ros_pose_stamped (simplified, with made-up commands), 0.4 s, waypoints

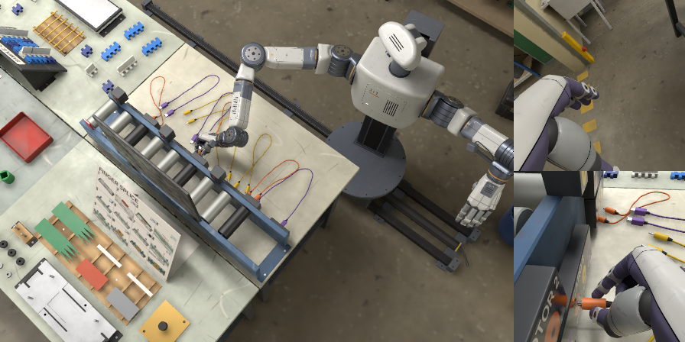R 621 -552 58, 56 -20 -81, -34 -94 -1, 0, tips 9 37 124, 16 59 126, 6 45 63, -10 43 56, -22 42 51. L 449 399 418, 0 0 -100, -100 0 0, 96, tips 15 12 123, 21 -106 124, 4 -106 125, -13 -107 122, -28 -104 102. Base. Camera 1171 133 1880, -31 -22 -93, -52 85 -3
right_pose: {position: {x: 0.6212, y: -0.5523, z: 0.0580}, orientation: {x: 0.936, y: -0.167, z: 0.306, w: 0.052}}
right_gripper: {position: 0.0000}
right_thumb: {thumb_x: 0.0095, thumb_y: 0.0374, thumb_z: 0.1236}
right_index: {index_x: 0.0156, index_y: 0.0589, index_z: 0.1258}
right_middle: {middle_x: 0.0064, middle_y: 0.0451, middle_z: 0.0629}
right_ring: {ring_x: -0.0104, ring_y: 0.0426, ring_z: 0.0560}
right_little: {little_x: -0.0221, little_y: 0.0421, little_z: 0.0509}
left_pose: {position: {x: 0.4486, y: 0.3989, z: 0.4178}, orientation: {x: -0.708, y: 0.707, z: 0.000, w: 0.000}}
left_gripper: {position: 0.0960}
left_thumb: {thumb_x: 0.0151, thumb_y: 0.0120, thumb_z: 0.1231}
left_index: {index_x: 0.0211, index_y: -0.1057, index_z: 0.1242}
left_middle: {middle_x: 0.0040, middle_y: -0.1062, middle_z: 0.1253}
left_ring: {ring_x: -0.0125, ring_y: -0.1069, ring_z: 0.1215}
left_little: {little_x: -0.0281, little_y: -0.1044, little_z: 0.1022}
base: {forward: 0.0000, left: 0.0000, turn_left: 0.000}

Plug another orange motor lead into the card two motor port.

right_pose: {position: {x: 0.6269, y: -0.5499, z: 0.0563}, orientation: {x: 0.936, y: -0.163, z: 0.307, w: 0.050}}
right_gripper: {position: 0.0004}
right_thumb: {thumb_x: 0.0198, thumb_y: 0.0689, thumb_z: 0.1086}
right_index: {index_x: 0.0233, index_y: 0.0238, index_z: 0.1068}
right_middle: {middle_x: 0.0063, middle_y: 0.0446, middle_z: 0.0630}
right_ring: {ring_x: -0.0102, ring_y: 0.0421, ring_z: 0.0560}
right_little: {little_x: -0.0214, little_y: 0.0413, little_z: 0.0508}
left_pose: {position: {x: 0.4507, y: 0.3989, z: 0.4172}, orientation: {x: -0.708, y: 0.707, z: 0.000, w: 0.000}}
